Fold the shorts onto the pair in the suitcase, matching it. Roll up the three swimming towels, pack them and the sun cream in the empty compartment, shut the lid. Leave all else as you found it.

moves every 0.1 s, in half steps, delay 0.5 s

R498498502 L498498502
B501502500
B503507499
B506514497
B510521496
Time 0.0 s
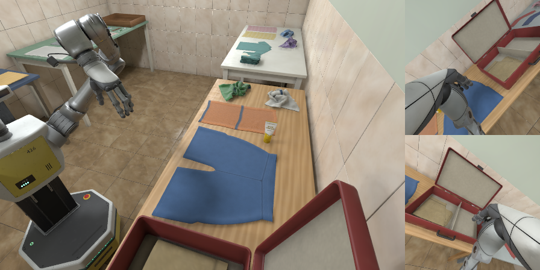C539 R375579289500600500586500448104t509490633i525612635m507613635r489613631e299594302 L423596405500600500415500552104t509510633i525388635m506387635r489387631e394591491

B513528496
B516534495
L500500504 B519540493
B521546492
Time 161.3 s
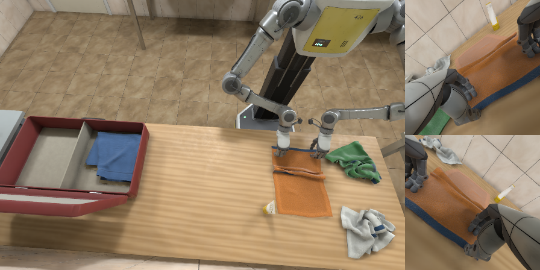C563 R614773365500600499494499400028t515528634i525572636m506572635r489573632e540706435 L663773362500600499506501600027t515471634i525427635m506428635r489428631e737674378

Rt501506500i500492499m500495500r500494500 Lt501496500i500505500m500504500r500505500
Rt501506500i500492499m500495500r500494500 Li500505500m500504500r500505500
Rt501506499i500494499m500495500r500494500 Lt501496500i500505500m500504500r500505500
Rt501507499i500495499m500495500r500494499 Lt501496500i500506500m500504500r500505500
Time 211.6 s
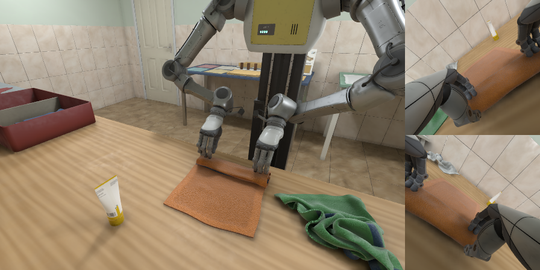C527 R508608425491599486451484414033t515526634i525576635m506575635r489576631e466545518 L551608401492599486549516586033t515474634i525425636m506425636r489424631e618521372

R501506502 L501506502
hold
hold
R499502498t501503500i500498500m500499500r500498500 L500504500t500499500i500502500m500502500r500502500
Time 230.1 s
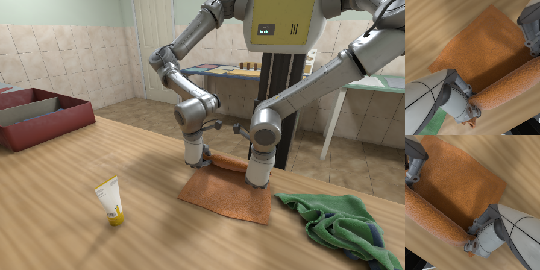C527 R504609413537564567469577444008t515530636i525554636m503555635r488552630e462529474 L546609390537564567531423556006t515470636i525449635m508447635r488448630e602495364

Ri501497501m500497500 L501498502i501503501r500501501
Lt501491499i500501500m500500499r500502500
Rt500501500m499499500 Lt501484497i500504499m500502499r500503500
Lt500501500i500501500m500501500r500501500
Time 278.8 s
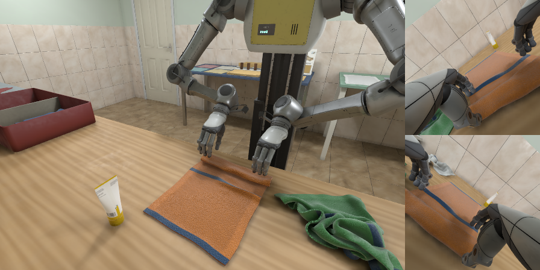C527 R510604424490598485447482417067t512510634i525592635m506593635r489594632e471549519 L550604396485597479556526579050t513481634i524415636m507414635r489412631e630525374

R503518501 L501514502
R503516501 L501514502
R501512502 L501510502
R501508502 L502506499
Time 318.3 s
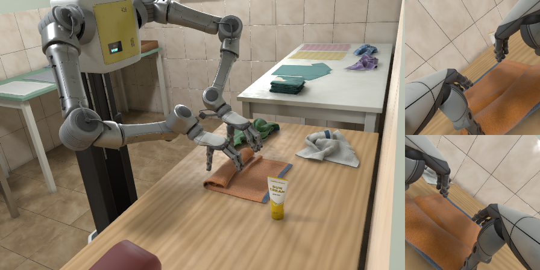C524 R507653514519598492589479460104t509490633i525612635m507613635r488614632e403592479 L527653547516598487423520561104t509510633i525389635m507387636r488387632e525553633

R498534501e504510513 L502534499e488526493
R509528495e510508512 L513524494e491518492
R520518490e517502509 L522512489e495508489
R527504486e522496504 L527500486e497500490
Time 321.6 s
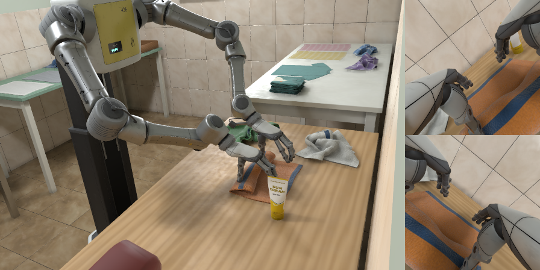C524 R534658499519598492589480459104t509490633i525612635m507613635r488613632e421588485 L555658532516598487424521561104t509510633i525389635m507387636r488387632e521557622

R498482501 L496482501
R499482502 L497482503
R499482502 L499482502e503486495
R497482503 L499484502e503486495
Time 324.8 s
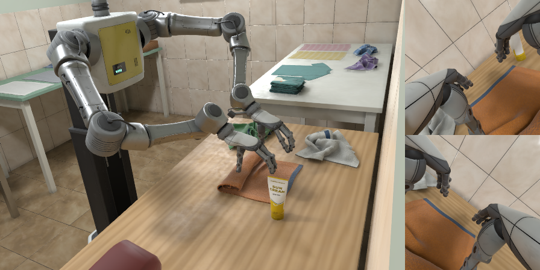C524 R533648499519598492589479459104t509490633i525612635m507613635r488613632e422595473 L554648532516598487424521561104t509510633i525389635m507387636r488387632e528550625

L499500502
R498498501
hold
hold
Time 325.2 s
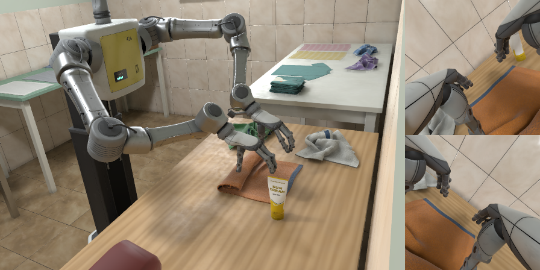C524 R534648499519598492589479459104t509490633i525612635m507613635r488613632e423599471 L554648532516598487424521561104t509510633i525389635m507387636r488387632e529551626

R502500499t500502501i500495501m500498500r500498499 L504498499t500499501i500501500m500502500r500501500
R507500496t501505501i500492501m500495500r500495499 L508500498501500502500t501496501i500504500m500506500r500505500
R512500492501500502500t501508501i500489501m500492500r500492500 L514500498t501493501i500506500m500509500r500508500
R516500489501500504500t502509500i500489500m500490500r500490500 L518500497501498504500t501491500i500506499m500510500r500510500
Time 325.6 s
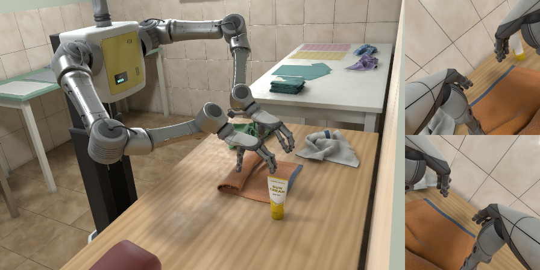C524 R533648500519598492589480459104t509490633i525612635m507613635r488613632e423600471 L554648532516598487424521561104t509510633i525389635m507387636r488387632e529552626

R521502486501500504500t502510500i500490500m500489500r500489500 L522504496503496503500t502490500m500510500r500510500
R524502482501498504500t502509500i500490500m500489500r500489500 L526506495503498503500t502491500i500505499m500511500r500511500
R524504482501498504500t502510500i500490500m500489500r500489500 L526506495503498503500t502491500i501507500m500511500r500511500e495500474
R523506485504500505500t502510500i500489500m500489500r500489500 L524506495503496503500t502490500i501510500m500511500r500511500e493500471
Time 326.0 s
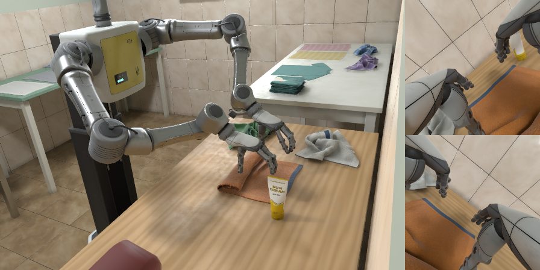C524 R535649499518598492589480459097t509494634i525605636m507609635r488610631e424599471 L556649532515598487424520561097t509506634i524395637m507391636r488391632e529552626

R519506486504500505500t502510500i500489500m500489500r500489500 L522508496504496505500t502490500i500511500m500511500r500511500e494506473
R519506486501500504500t502510500i500489500m500489500r500489500 L522508496504498505500t502490500i500511500m500511500r500511500e493510477
R517510487501500504500t502510500i500494500m500489500r500489500 L520508496503498503500t502490500i500510500m500511500r500511500e494514479
R517508489501498504500t502510500i500495500m500495500r500495500 L518508497503496503500t502491500i500511500m500506500r500505500e495522483
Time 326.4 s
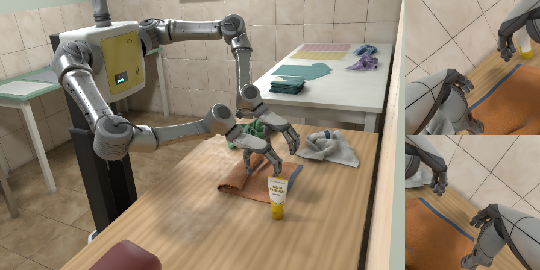C524 R540650495515599493590484459072t511506634i525592636m507596635r488596631e427598472 L561650530512599490422516560076t511495634i524401636m507404636r488404632e528552624

R516508489501498504500t500503500m500495500r500495500 L518510497503496503500t501492500i500506500m500505500r500505500e494522485
R514510490501500504500t500503500 L516512497503498503500t500497500i500506500e492520481
R510514491502500506500i500497500m500499500 L512514499503498503500t500501500i500502500m500501500e493522477
R512510492503498503500t501510498i499494498m500497499 L512510497503496503500t500495499i500506499m500503499
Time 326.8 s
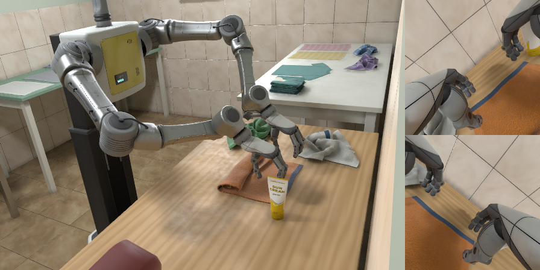C524 R544652492511599495590488459045t513518634i525578636m507581635r488582631e431596474 L566652529509599493420511559050t513482634i525415636m507418636r488418632e527552619

R509512495503498503500t500502500i500500499m500499500 L508512498503496503500t500499500i500501500m500501500
R507514496501500504500i500502500 L506514498503496503500t500497500i500502500m500501500e490522480
R507514496501500504500 L506512500503498503500t500501500i500498500m500499500e493526483
R504514499502500506500 L504514499503498503500e491526484
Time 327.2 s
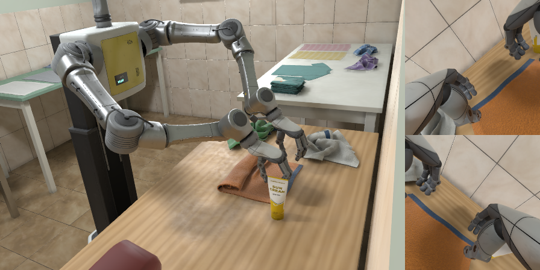C524 R548655489508600496591491460035t514524634i525575636m507576635r488576631e435595476 L570655528506600495419508558034t514474634i525423636m507425636r488424632e526555616

R502516499 L502516499501498504500t500501500
R501516498501500502500 L501516502
R502518499501500502500 L500518500502500501500
R501520502501500502500 L500520500
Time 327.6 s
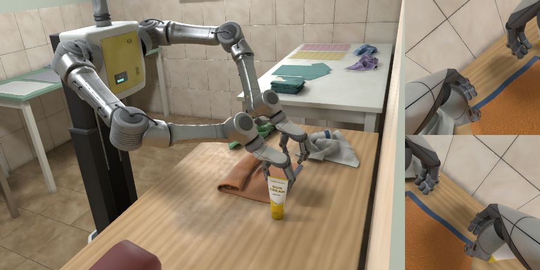C524 R550658487504600499592496460030t515528634i525574635m507574635r488575631e438594478 L573659527502600498417503555030t515473634i525427636m507426635r488425632e524557613

R499520502501500502500 L498518501e492534494
R498518499501500502500 L499516502501500502500e493534498
R498512501501500502500 L499512504
R499508502 L497508503
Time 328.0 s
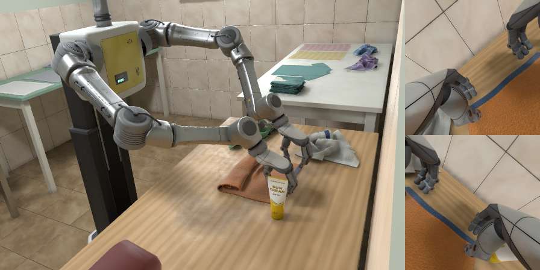C524 R551662487501600500592499460031t515527634i525574635m507574635r488575631e440595481 L573662527500600499416501555032t515473634i525425635m507425635r488425632e523561611

hold
hold
hold
Rt500501500i500499500m500498500r500498500 L499500502t500499500i500501500m500501500r500503500
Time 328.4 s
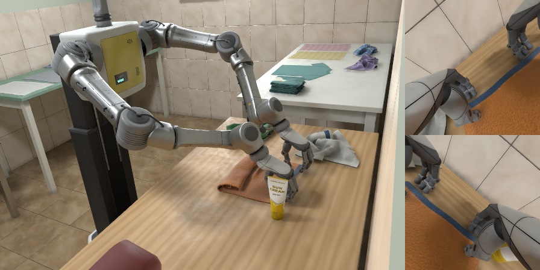C524 R551667487499600500592501460031t515527634i525574635m507574635r488575631e441596483 L574667527498600501416498555032t515473634i525425635m507425635r488425632e522566610

Rt501504500i500496500m500495500r500495500 Lt501496500i500504500m500505500r500506500
Rm500495500
Rt501504500i500496500m500495500r500495500 Li500504500m500505500r500506500
Rt501504500i500496500m500495500r500495500 Lt501496500i500504500m500505500r500506500
Rt501504500i500496500m500495500r500495500 Li500504500m500505500r500506500
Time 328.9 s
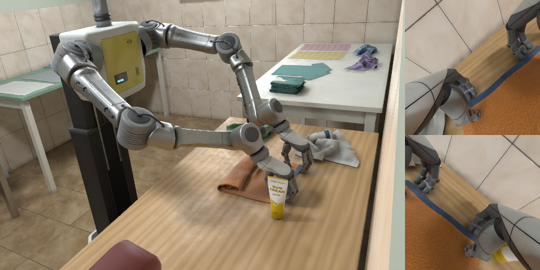C524 R551667487499600500592501461031t515527634i525574635m507574635r488575631e442597484 L574667527498600501416498555032t515473634i525425635m507425635r488425632e522568609

Rt501505500i500495500m500495500r500495500 Lt501496500i500505500m500505500r500506500
Rt501505500i500495500m500495500r500495500 Lt501496500i500505500m500505500r500506500
Rt501505500i500495500m500495500r500495500 Lt501496500i500505500m500505500r500506500
Rt501505500i500495500m500494500r500495500 Lt501495500i500505500m500505500r500506499
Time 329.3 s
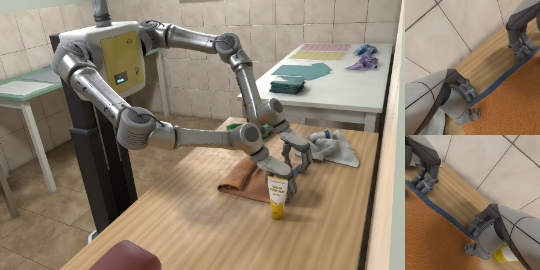C524 R551667487499600500592501461024t515529634i525570635m507569635r488570631e442597484 L574667527498600501416498555025t515471634i525429635m507430635r488431632e522568609

Rt501506500i500495500m500494500r500495500 Lt501495500i500505500m500505500r500506499
Rt501506500i500495500m500494500r500495500 Lt501495500i500505500m500505500r500506500
Rt501507500i500495500m500494500r500495500 Lt501494500i500505500m500505500
Ri500494499m500495499r500495500 Lt501494500i500506500m500506500
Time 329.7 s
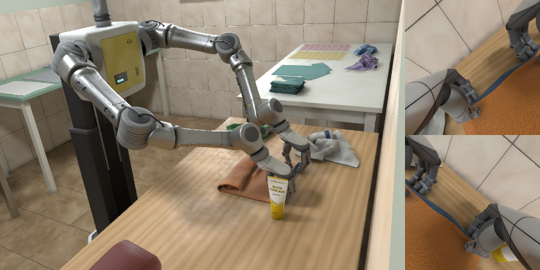C524 R551667487499600501592501461015t516533634i525565635m507563636r489564631e442597484 L574667527498600501416498555016t516468634i525435635m507437635r488439632e522568609

Rt501503499i500493499r500495500 Lt501493499i500506499m500506499
Rt501507498i499496499 Lt501495499i499503499m500503499
Rt503523493i497490496m499491496 Lt503478493i497511496m499507496
Rt505539483i495483491m498487493 Lt505463484i495519491m498512493
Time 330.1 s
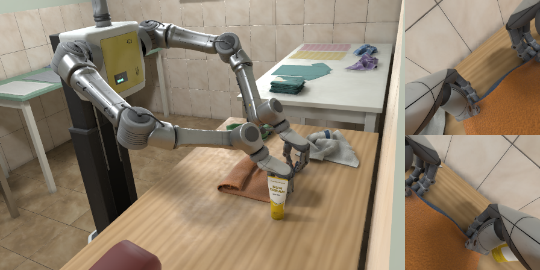C524 R551667487499600501592501461005t516537635i525559636m507556636r489557632e442597484 L574667527498600501416498555006t516464635i525441636m507443636r488446631e522568609

Rt507549474i494478487m498483491 Lt507453475i493525487m498516491
Rt507549474m499483490 Lt507454475i494525487
Rt507547475i493477488 Lt506455475
Rt507546475 Lt506455475
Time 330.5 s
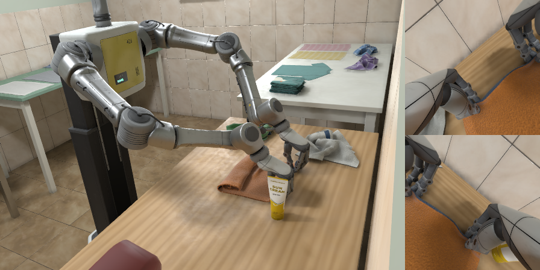C524 R552667487499600501592501461002t516536636i526555636m507555637r489552632e442597484 L574667527498600501417498555003t516464636i526445636m507445637r488448632e522567609

Rt507546475 Lt506455476
Rt507546475i494476487 Lt506455476
Rt507546475 Lt506455476i493526487
Rt507546475 Lt506455475
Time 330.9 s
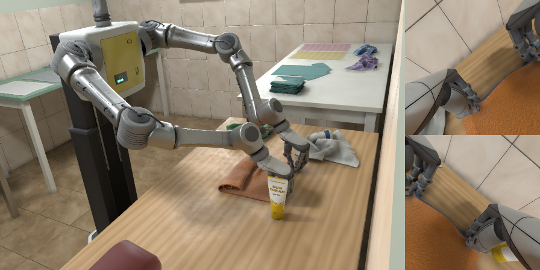C524 R551667487499600500592501461000t517540635i526555635m506556637r489551632e442597484 L574667527498600501417498555000t517461635i525445636m507446636r488448632e522568609

Rt507546475 Lt506455475
Rt507546475 Lt506455475m498516491
Rt507546475 Lt506454475
Rt507546475 Lt506454475
Rt507546475 Lt506454475
Rt507546475 Lt507454475
Rt507546475 Lt507454475
Rt507546475 Lt507454475
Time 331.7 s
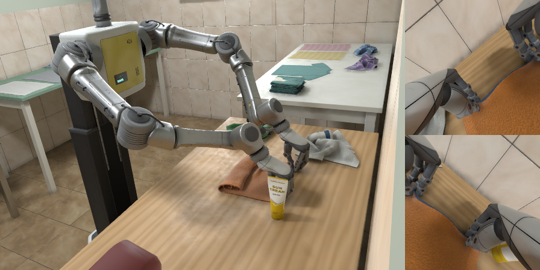C524 R551667487499600500592501461000t517540635i525555636m507556638r489551632e442597484 L574667527498600500416498555000t517461635i526445636m507446636r488448632e522568609

Rt507546475 Lt506454475
Rt507546475 Lt506454475
Rt507546475 Lt506454475
R498502501t507546475 Lt506454475
R496496501t507546475 L495494504t506454475
R495486504t507546475 L493486504t506454475
R491476505499500498500t507546475e495488489 L488476508499500498500t506454475
R486464508499500496500t507546475e491486482 L483466511499500496500t506454475
R478456511498500494500t507546475e481490477 L477460515496500495500t506454475
R473454516498500492500t507546475e476492476 L472456519496500495500t506454475
R468456518496500493500t507546475 L468456520496500495500t506454475
R464458519496500493500t507546475 L466460520496500495500t506454475
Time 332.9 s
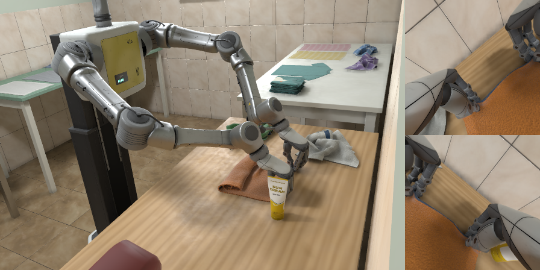C524 R551666487499600501592501461000t517540635i525555636m507556638r489551632e441596483 L573666527499600500417499555000t517460635i526445636m507446636r488448632e522566610

R464462519498500492500t507546475 L466464518494500495500t506454475
R463466521498498492500t507545475 L464464519494500493500t506455475
R459468523496498493500t507545475 L461468522496500493500t506455475e507484529
R457468523496500493500t507545475 L457470525496500493500t506455475e507482523
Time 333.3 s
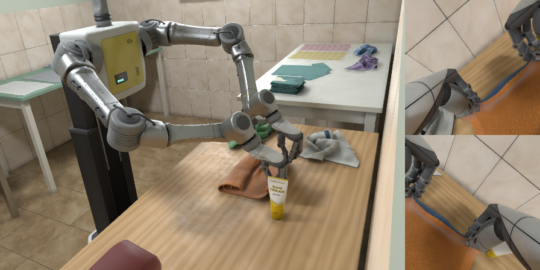C524 R547656489504600498592496460000t517540635i525556636m507556638r489551632e436594477 L568657530503600498416504555000t517460635i526445636m507446636r488448632e526559617

R455472524498500492500t507545475 L455472526496500493500t506455475
R455474524497500490500t507545475 L455474526496500493500t506455475
R454478526495500491500t507545475e471506488 L455478526493500492500t506455475
R452486527495500491500t507545475e474508491 L454484526493502492500t506455475
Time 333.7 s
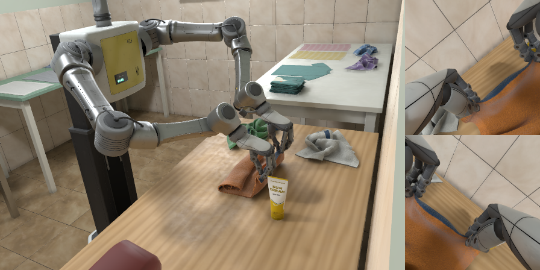C524 R540650493510599496591490461000t517540635i525556636m507556638r489551632e429594471 L562650533508600494417510554000t517460635i526445636m507446636r488448632e529555626

R452496527495500491500t506545475 L452492527495502491500t506455475
R452502527495500489500t506545475 L452500527495500489500t506455475e501518512
R448506528495500489500t506545475 L450506527493500490500t506455475e501526510
R448510528494500487500t506545475 L448510528493500490500t506455475e500534513
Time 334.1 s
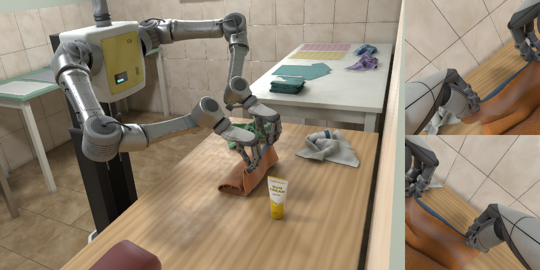C524 R530643498517598493590482461000t517540635i525556636m507556638r489551632e421595467 L553643538514599491417517554000t517460635i526445636m507446636r488448632e530551633

R450512527494500487500t506545475 L450514527492500488500t506455475e498538509
R450516527494500487500t506545475 L450518527492500488500t506455475e497542503
R455520526494500487500t506545475 L454522526492500488500t506455475e495546497
R459524523494500487500t506545475 L459526523492500488500t506455475e494546495
